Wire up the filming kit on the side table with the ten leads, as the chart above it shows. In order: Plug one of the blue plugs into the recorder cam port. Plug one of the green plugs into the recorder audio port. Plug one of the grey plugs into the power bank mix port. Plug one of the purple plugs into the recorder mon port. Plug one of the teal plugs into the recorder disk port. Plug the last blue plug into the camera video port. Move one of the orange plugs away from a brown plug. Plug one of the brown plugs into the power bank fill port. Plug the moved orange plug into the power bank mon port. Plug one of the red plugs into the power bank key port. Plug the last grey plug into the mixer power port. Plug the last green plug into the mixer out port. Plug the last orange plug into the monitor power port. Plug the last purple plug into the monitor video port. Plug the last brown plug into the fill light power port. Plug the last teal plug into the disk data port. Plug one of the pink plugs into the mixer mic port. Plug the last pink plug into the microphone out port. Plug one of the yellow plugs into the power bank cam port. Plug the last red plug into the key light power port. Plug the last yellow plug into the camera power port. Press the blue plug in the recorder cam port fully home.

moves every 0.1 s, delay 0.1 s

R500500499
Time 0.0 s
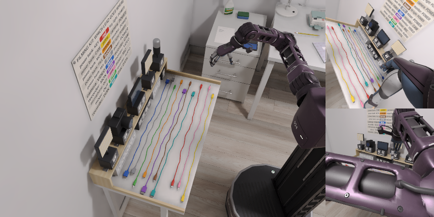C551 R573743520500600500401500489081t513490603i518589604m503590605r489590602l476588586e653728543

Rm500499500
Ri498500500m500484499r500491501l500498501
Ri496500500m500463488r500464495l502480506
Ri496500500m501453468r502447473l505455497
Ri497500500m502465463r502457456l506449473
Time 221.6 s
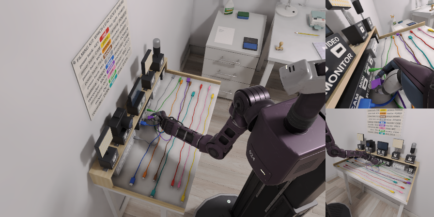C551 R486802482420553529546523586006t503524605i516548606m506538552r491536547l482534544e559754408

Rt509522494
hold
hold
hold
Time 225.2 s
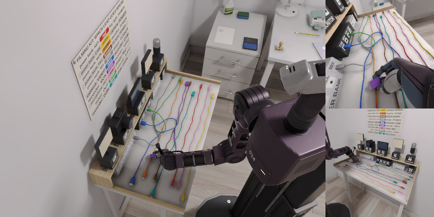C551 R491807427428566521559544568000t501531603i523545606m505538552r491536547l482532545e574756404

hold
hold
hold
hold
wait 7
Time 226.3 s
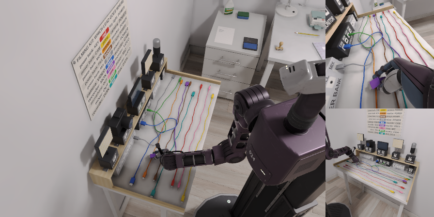C551 R491807427428566521559543568000t501531603i523545606m505538552r491536547l482532545e574756404

hold
hold
hold
hold
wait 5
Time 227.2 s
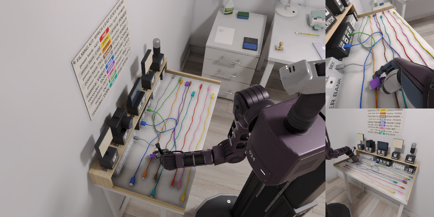C551 R491807427428566521559543568000t501531603i523545606m505538552r491536547l482532545e574756404

hold
hold
hold
hold
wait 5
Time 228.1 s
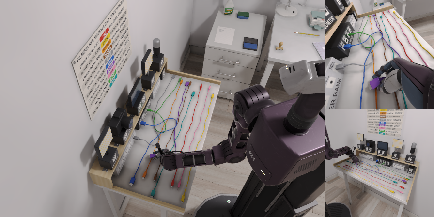C551 R491807427428566521559544568000t500531603i523545606m505538552r491536547l482532545e574756404

hold
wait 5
R496503500498504502500
R491506500496509505500
R489508500495511506500e484499488
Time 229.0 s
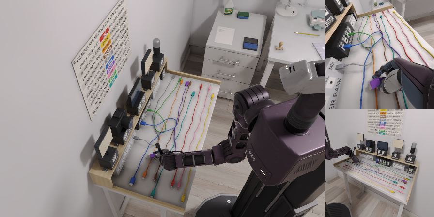C551 R490808427427565523561546565000t500531603i523545606m505538552r491536547l482532545e571756403

R491509500496510505500e485498479
R495509500498507503500e489498479
R499509498499504501500e493498485
Re497499493
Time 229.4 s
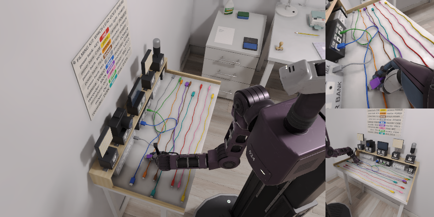C551 R487812428427562529565553554000t500531603i523545606m505538552r491536547l482532545e566755396

hold
hold
Rt512507500i493487494m500499505r500499504l500500504
Rt515488501i492502498m500499512r501498509
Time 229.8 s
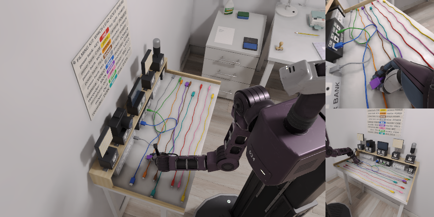C551 R487813427427562529566553554000t500531603i523545606m505538553r491536547l482532545e566755395

Rt518486501i485517497m500500512r501498510l500500505
Rt517491499i486517495m500500507r500499505
Rt510496498i488516495m500500501l500501504
R502503499t501500500i489515498m500500498l500502503
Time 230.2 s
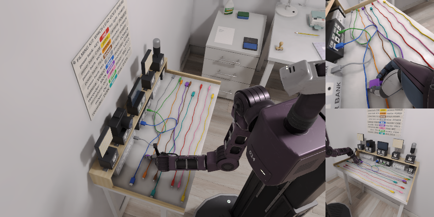C551 R486812428427561529566553554016t518516604i513553602m506537565r492533556l482532550e566755395

R502503499500500500500t494503501i488515500
Ri488515501
Rt495503500i488516501
Ri488516502
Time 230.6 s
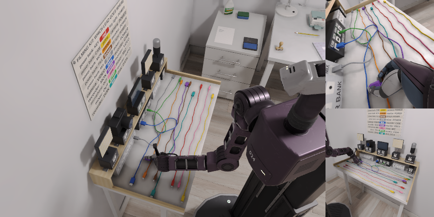C551 R486812427426561529565553554015t514518605i513556601m506537563r492533556l482534552e566755395

Ri487517502
hold
Ri488518500l500500499
Ri488519500
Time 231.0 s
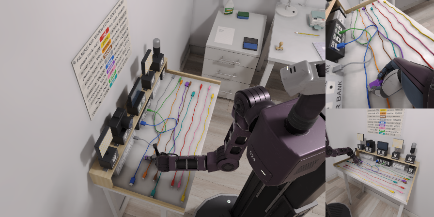C551 R486811427426561529565553554014t513520604i512556604m506537562r492533556l482534552e566755395

hold
Ri488520499
Ri488521499l500499499
Ri488522499
hold
Ri488522498
Ri489523497
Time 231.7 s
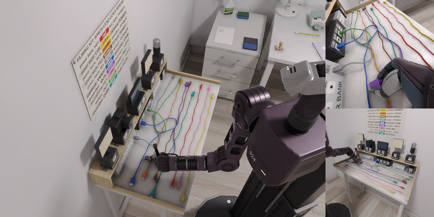C551 R486811427426561529565553554014t513520604i512556605m506537562r492533556l482533551e566755395

hold
Ri489524497
R504503501i489525498
R504501501500499498500e505501505
R505499502502494495500i489525498e507501513
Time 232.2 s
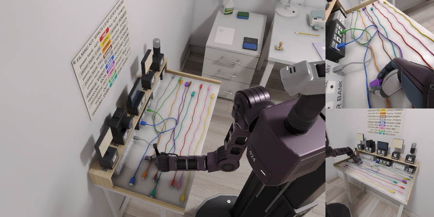C551 R486811427426561529565552555016t513520604i512559606m506537563r492533556l482533551e567755395

R505498502504489493500e508502521
R506498502506485491500e510502523
R506499501508482490500i492514496e510501517
R506500500509481490500i493508497e510500510
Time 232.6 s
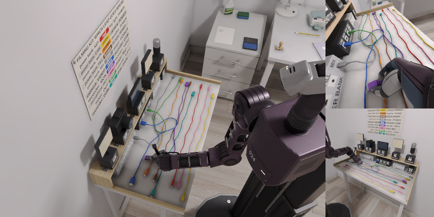C551 R488809427429567520558540571024t513520604i510575606m506537563r492533556l482533551e570756403

R505500499510482491500i494501498
R504499499510482492500i495495499
R504499499510482492500i501486501
R505499499511482493500i502484500
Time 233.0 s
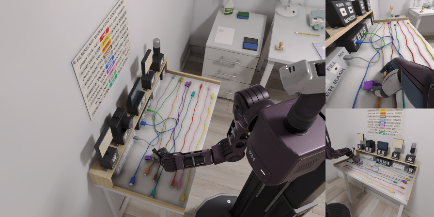C551 R490810427434574512542523588023t513519604i510573605m506537563r492533556l482533551e574756407

R505499498511483494500i502487500
R505499498510484495500
R504499499508487497500i501497500
R503500499506491498500
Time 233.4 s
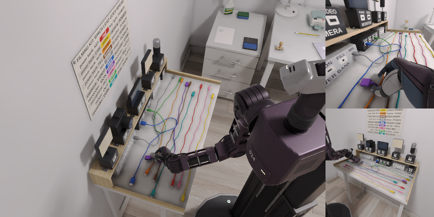C551 R492809426437577509522507597016t513520604i512560605m506537562r492533556l482533551e578755411

R502499499504495499500
Ri500499500
R501500499
hold
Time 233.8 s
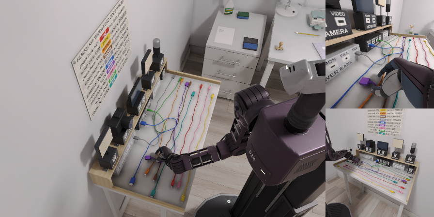C551 R493809426437577508518504598016t513520604i513559605m506537562r492533556l482533551e579755412

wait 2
R498499499500501499500t500504500i500495500
R495499499500501498500
R492499499499502496500i500495500
R491499499499503495500t500499500i500499500
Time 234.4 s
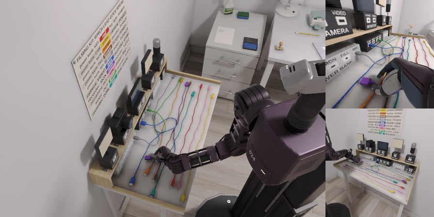C551 R491809426439578509519503598011t513523604i513555605m506537562r492533556l482533551e578755412

R493501499499503496500t500506499i501493498m500500499r500500499l501500499
R496504499499502497500t500502500i500499500m499500500
R499505499t500506499i501493499m500500499
R500504499500501499500t500500501i500502501m500500501
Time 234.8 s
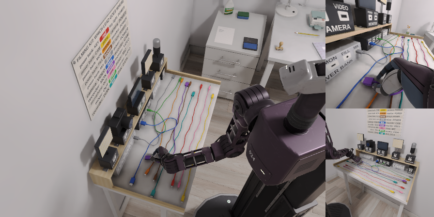C551 R489811426443582510522504597005t513526604i513551605m505537562r492533555l482533550e572756410

Rt501507498i501494498m500500499
R500501499t500498501i499504501m500500501r500500501
hold
hold
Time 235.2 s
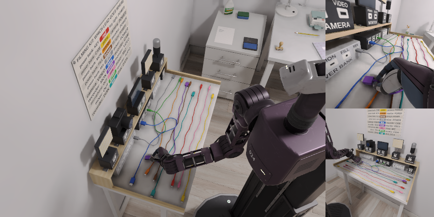C551 R489811426444582510523504597002t513528604i513550605m505537562r492533555l482533550e572756410

hold
R499500499
hold
R498501500
R498501500
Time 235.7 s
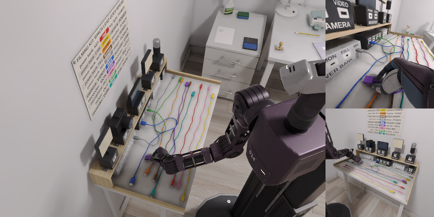C551 R489811426444582510523504597007t513526605i513553606m505537563r492533556l482533550e571756409

hold
hold
hold
Rt500506500i501494500
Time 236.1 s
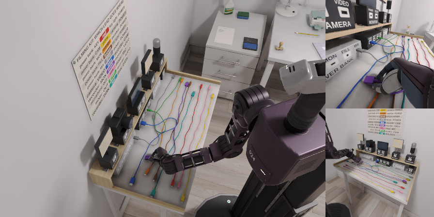C551 R488812426444582510523504597007t513526605i513553606m505537563r492533556l482533550e571756409

hold
Rt500506500i501493500
Rt500506500i501494500
Rt500503499i500496499
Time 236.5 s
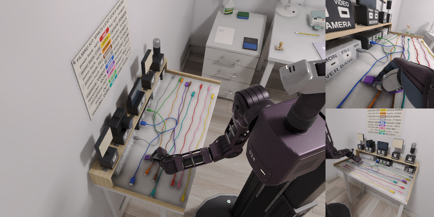C551 R488812426444582510523504597000t513531605i514547606m505537563r492533556l482533550e571756409

Rt500508497i501491497m500500499r500501499
Rt501517494i503482493m500500497r500500497l500500498
Rt502522491i504478490
Rm500500497
